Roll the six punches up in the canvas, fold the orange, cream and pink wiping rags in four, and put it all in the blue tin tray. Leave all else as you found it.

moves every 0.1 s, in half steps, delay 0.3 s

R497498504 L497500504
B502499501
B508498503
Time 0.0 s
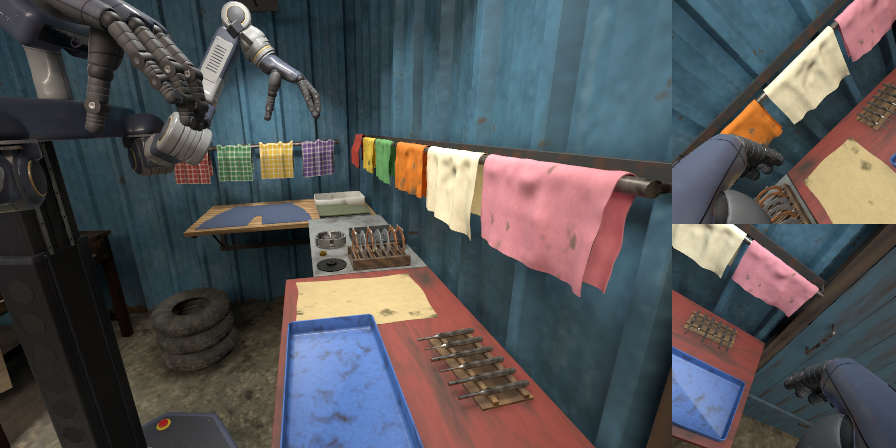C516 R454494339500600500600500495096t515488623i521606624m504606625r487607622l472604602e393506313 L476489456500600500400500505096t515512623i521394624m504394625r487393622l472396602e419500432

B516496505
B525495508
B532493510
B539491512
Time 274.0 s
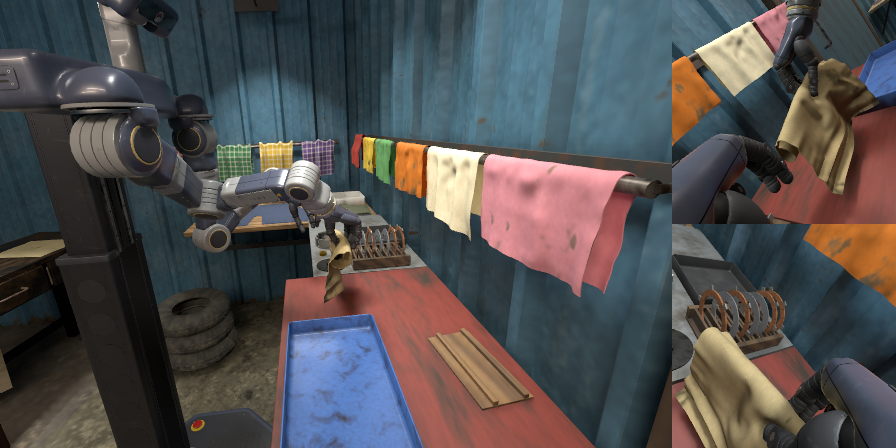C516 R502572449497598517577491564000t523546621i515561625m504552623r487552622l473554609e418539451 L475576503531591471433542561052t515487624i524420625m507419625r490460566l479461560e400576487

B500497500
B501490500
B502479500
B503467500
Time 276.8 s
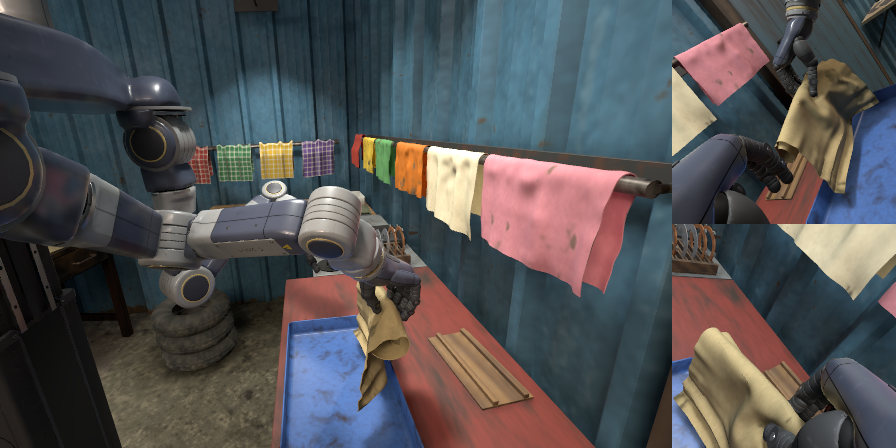C516 R520572369497598517577491563000t523546621i515561625m504552623r487552622l473554609e435539372 L493576424531591471434542562052t515487624i524420625m507419625r490460566l479461560e417576408

hold
hold
hold
hold
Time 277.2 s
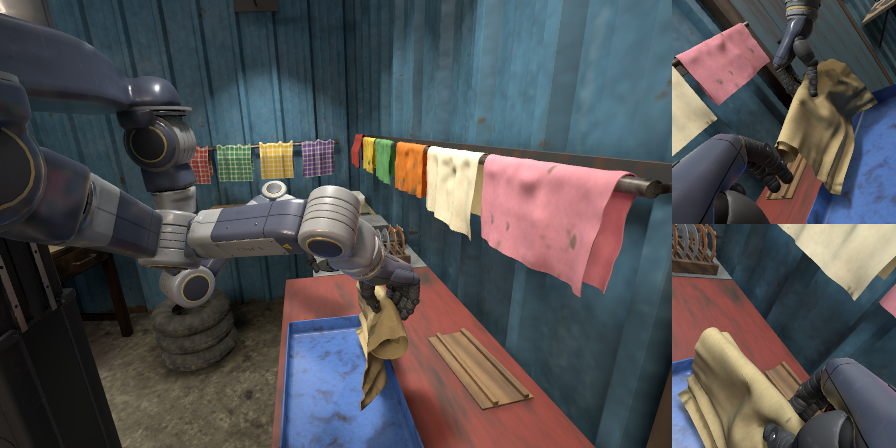C516 R520572370497598517577491563000t523546621i515561625m504552623r487552622l473554609e435539372 L493576424531591471434542562052t515487624i524420625m507419625r490460566l479461560e417576408

hold
hold
hold
hold
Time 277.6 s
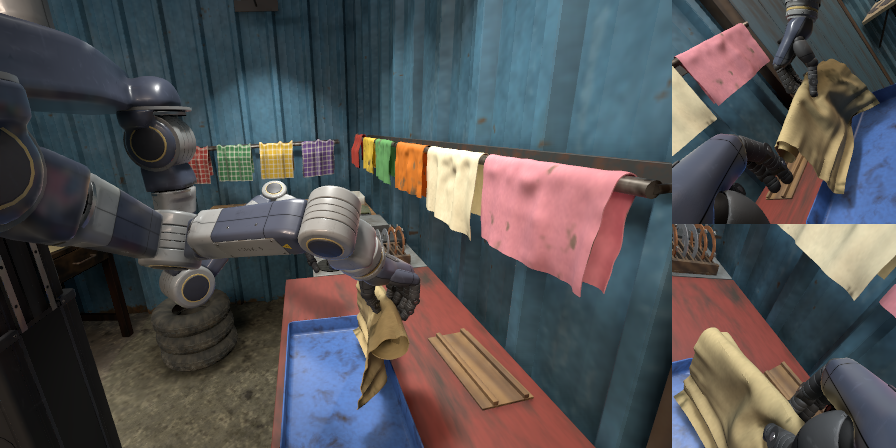C516 R520572370497598517577491563000t523546621i515561625m504552623r487552622l473554609e435539372 L493576424531591471434542562052t515487624i524420625m507419625r490460566l479461560e417576408

hold
hold
hold
hold
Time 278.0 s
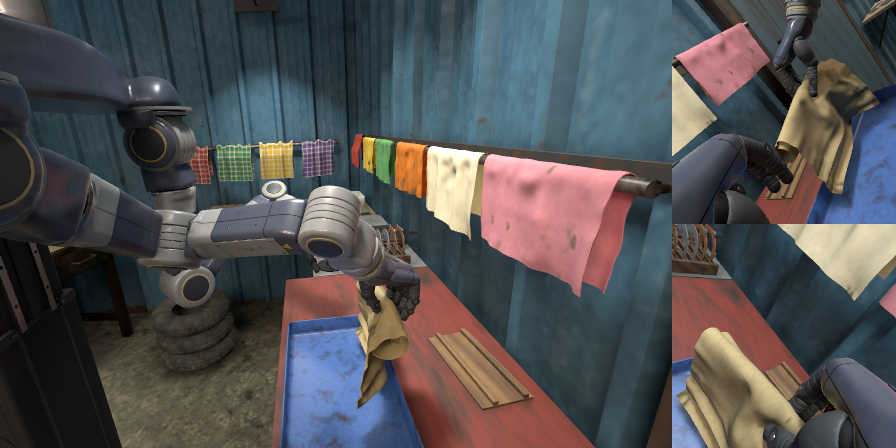C516 R520572370497598517577491563000t523546621i515561625m504552623r487552622l473554609e435539372 L493576424531591471434542562052t515487624i524420625m507419625r490460566l479461560e417576408

hold
hold
hold
hold
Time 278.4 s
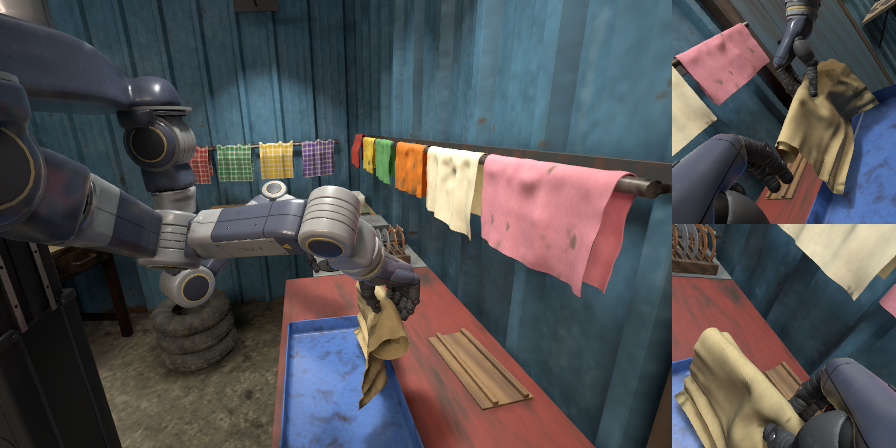C516 R520572370497598517577491563000t523546621i515561625m504552623r487552622l473554609e435539372 L493576424531591471434542562052t515487624i524420625m507419625r490460566l479461560e417576408

hold
hold
hold
hold
hold
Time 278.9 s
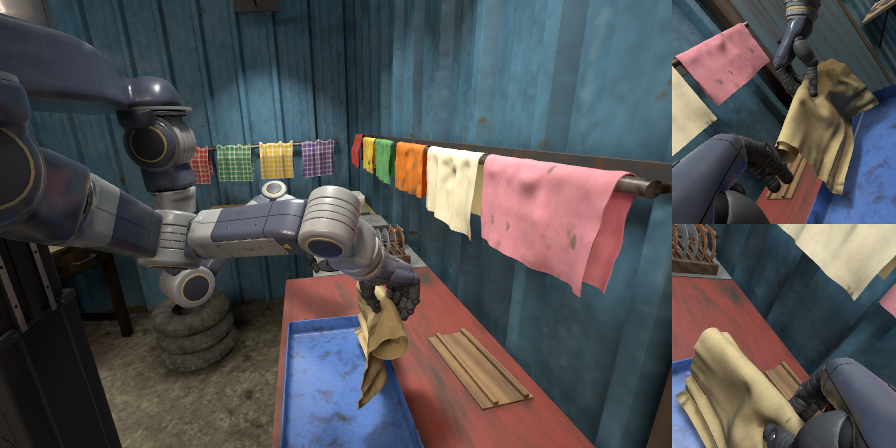C516 R520572370497598517577491563000t523546621i515561625m504552623r487552622l473554609e435539372 L493576424531591471434542562052t515487624i524420625m507419625r490460566l479461560e417576408

hold
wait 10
R498500500e499508496
R498504500e498518489
R496512497e495524485
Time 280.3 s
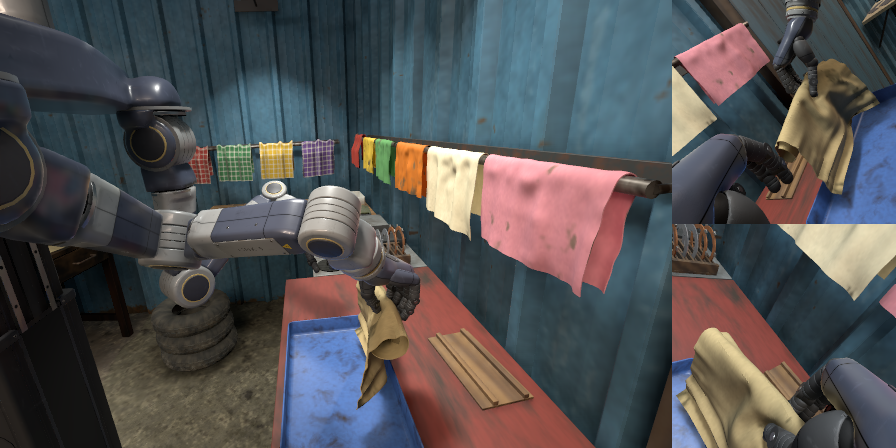C516 R520572370497598517577491563000t523546621i515561625m504552623r487552622l473554609e435539372 L493576424531591471434542562052t515487624i524420625m507419625r490460566l479461560e417576408

R496520497e493528482
R496526499e491534476
R494530499e488540471
R491530496
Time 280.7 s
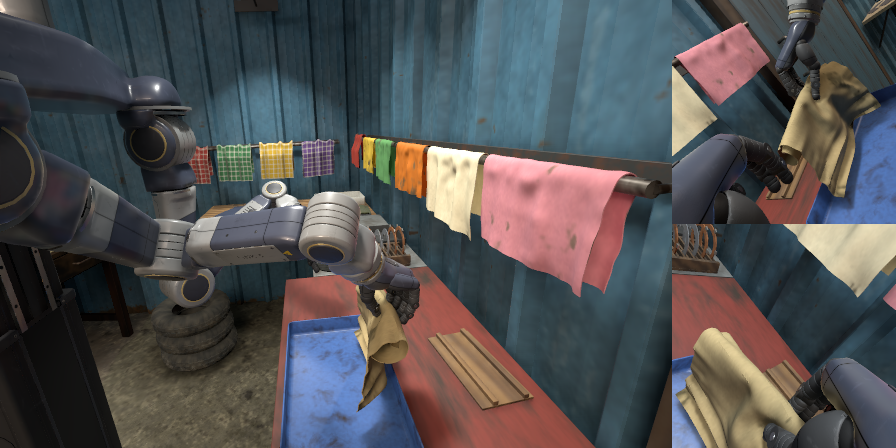C516 R519575370497598517577491563000t523546621i515561625m504552623r487552622l473554609e434543370 L493576424531591471434542562052t515487624i524420625m507419625r490460566l479461560e417576408

R485526495
R476518497500500498500
R468512496
R465510493
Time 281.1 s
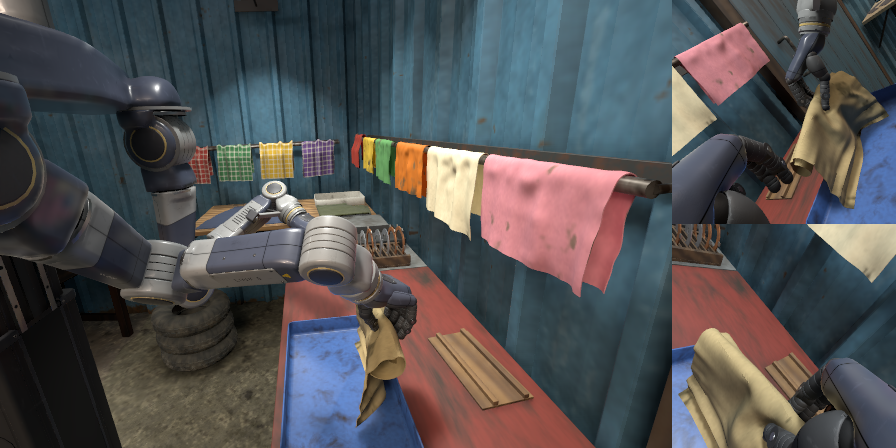C516 R518583370497598517577491563000t523546621i515561625m504552623r487552622l473554609e430551364 L493576424531591471434542562052t515487624i524420625m507419625r490460566l479461560e417576408

R467510493
R467512493
R467512493
R467512493
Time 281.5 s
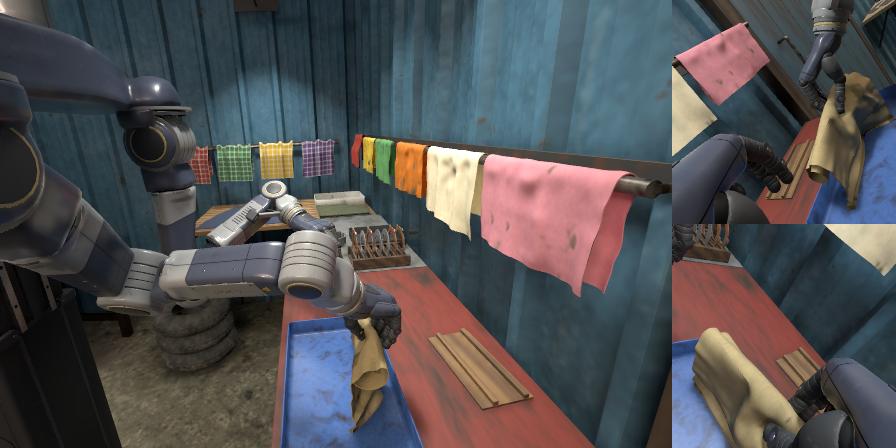C516 R512586369498598517577490563000t523546621i515561625m504552623r487552622l473554609e424553362 L493576424531591471434542562052t515487624i524420625m507419625r490460566l479461560e417576408

R468512496
R470510496
R473508494
R481504494
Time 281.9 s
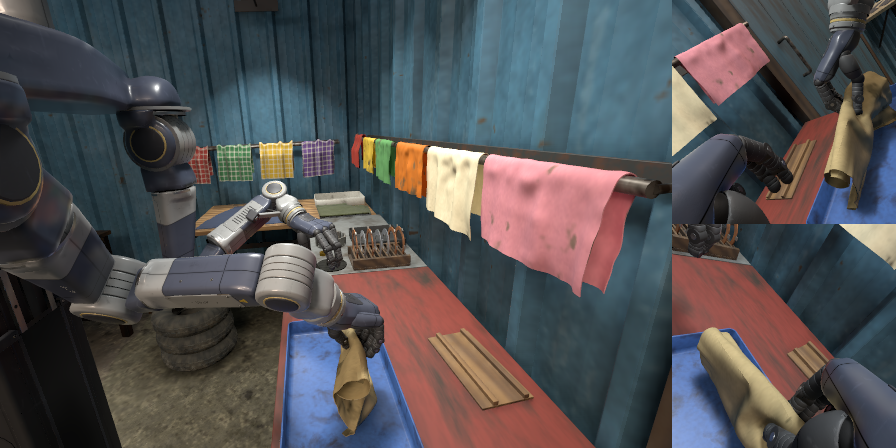C516 R505589368498598517577490563000t523546621i515561625m504552623r487552622l473554609e416554359 L493576424531591471434542562052t515487624i524420625m507419625r490460566l479461560e417576408

R488502498
hold
hold
hold
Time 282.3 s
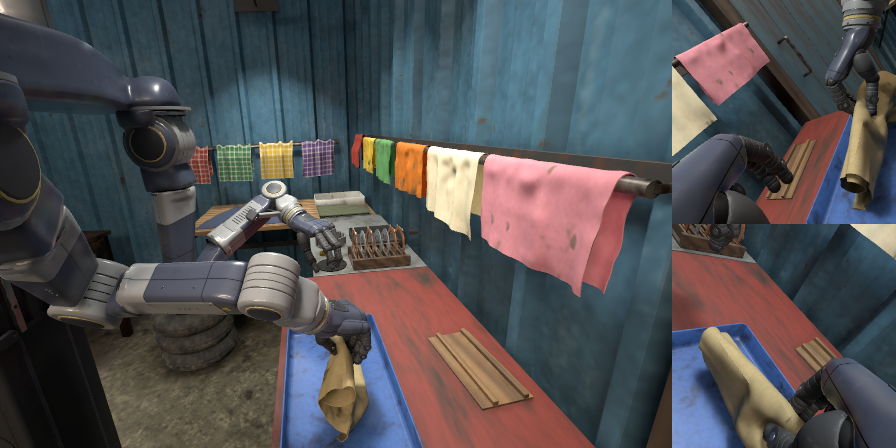C516 R500592368498598517577490563000t523546621i515561625m504552623r487552622l473554609e409554357 L493576424531591471434542562052t515487624i524420625m507419625r490460566l479461560e417576408

R496496497
hold
hold
hold
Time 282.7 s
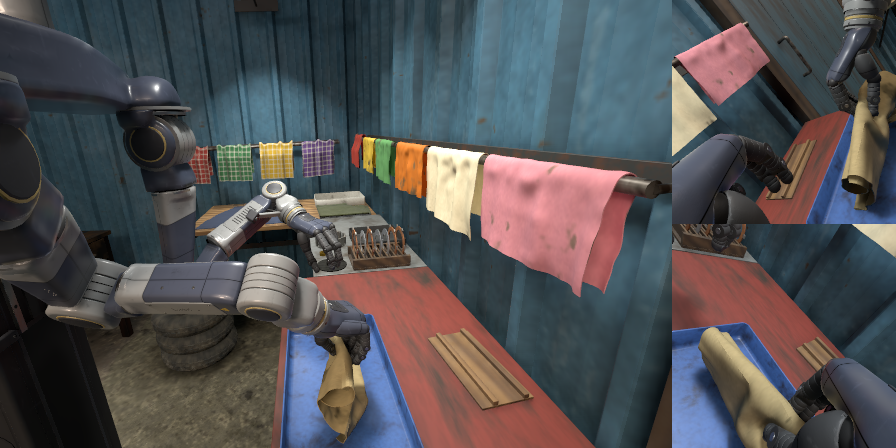C516 R500592368498598517577490563000t523546621i515561625m504552623r487552622l473554609e409554357 L493576424531591471434542562052t515487624i524420625m507419625r490460566l479461560e417576408

hold
hold
Re500524471
R498496498e499546443
R498496498e502552431
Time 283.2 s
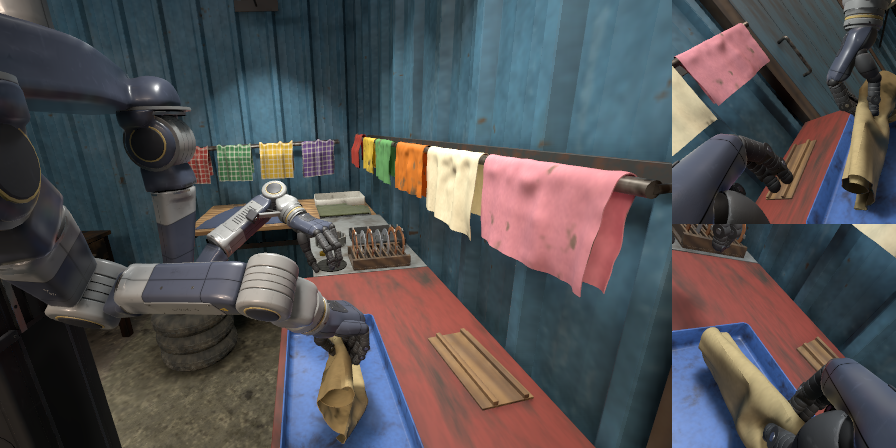C516 R500592368498598517577490563000t523546621i515561625m504552623r487552622l473554609e409554357 L493576424531591471434542562052t515487624i524420625m507419625r490460566l479461560e417576408

Re506548430
Re508542428
Re513538427
Re517534426
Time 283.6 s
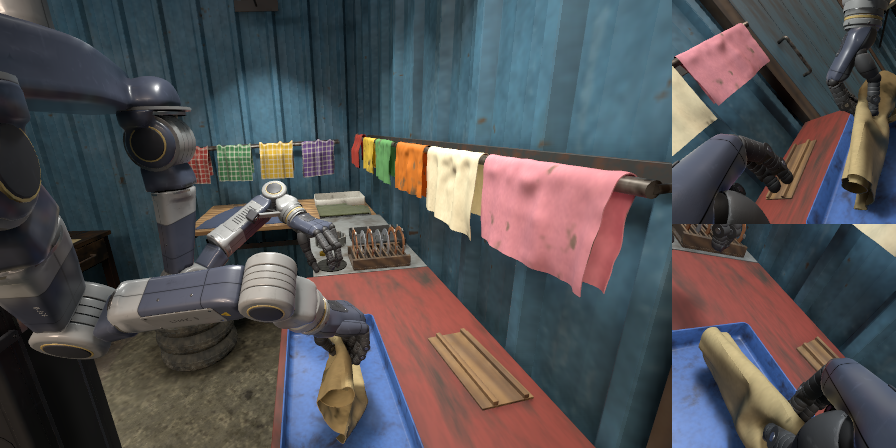C516 R500592368498598517577491563000t523546621i515561625m504552623r487552622l473554609e409565343 L493576424531591471434542562052t515487624i524420625m507419625r490460566l479461560e417576408

R498496498e521530425
Re523524425
Re517516446
R495498497
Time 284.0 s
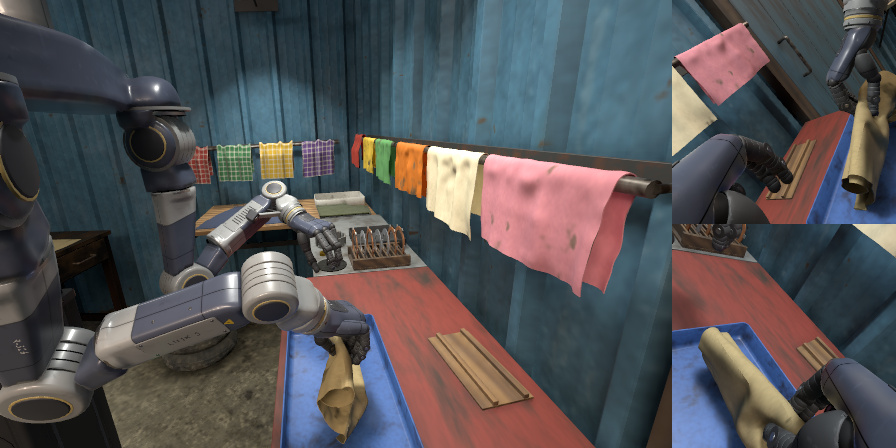C516 R500592368498598517577491563000t523546621i515561625m504552623r487552622l473554609e412572327 L493576424531591471434542562052t515487624i524420625m507419625r490460566l479461560e417576408

R488500498
R482502498
R476506497
R475508495
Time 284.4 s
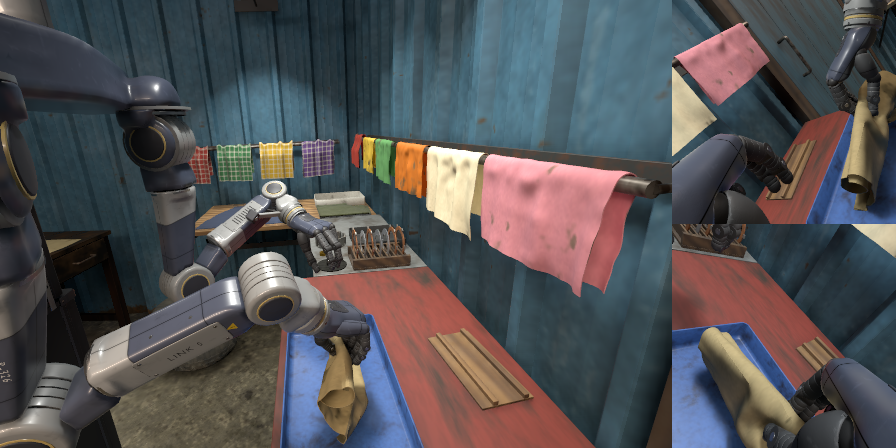C516 R500592367498598517577491563000t523546621i515561625m504552623r487552622l473554609e414574321 L493576424531591471434542562052t515487624i524420625m507419625r490460566l479461560e417576408

R473510494e463486513
R473512494e467488500
R475512495e472492488
R475514495e475494485
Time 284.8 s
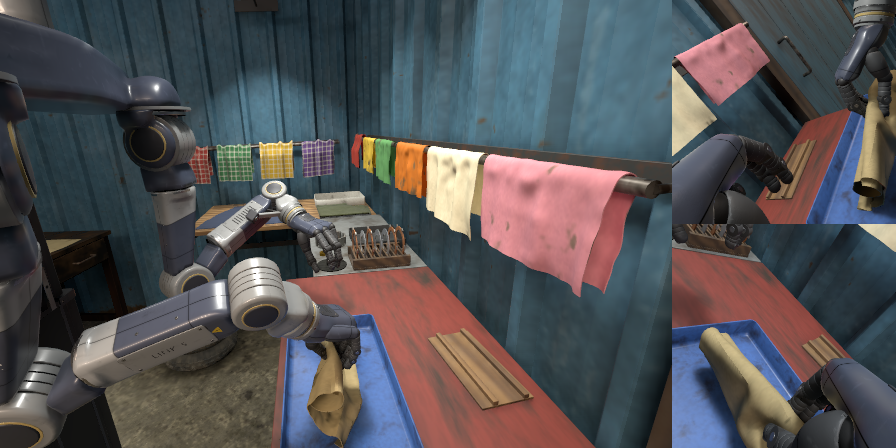C516 R495594367498598518577490563000t523546621i515561625m504552623r487552622l473554609e407571325 L493576424531591471434542562052t515487624i524420625m507419625r490460566l479461560e417576408

R476516495e475494483
R476516495e477494481
R478516496e481494484
R482514496e484494489
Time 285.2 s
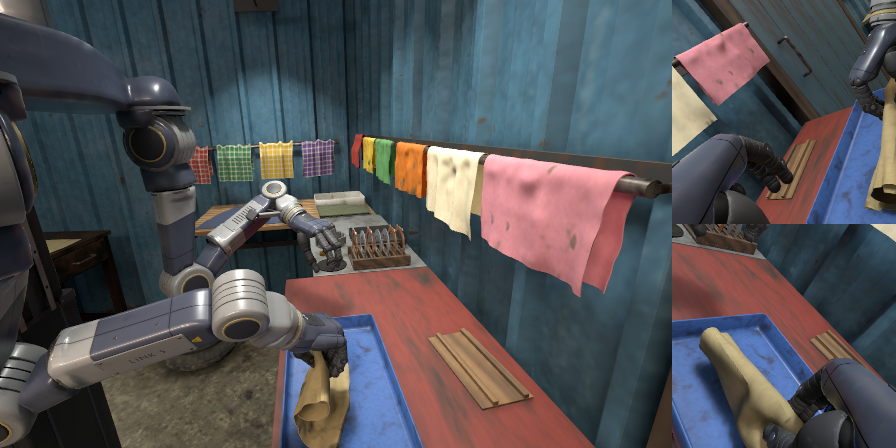C516 R490597366498598518577490563000t523546621i515561625m504552623r487552622l473554609e400569324 L493576424531591471434542562052t515487624i524420625m507419625r490460566l479461560e417576408

R488512498e490496490
R492506498e497500487
R494502499e500502490
hold
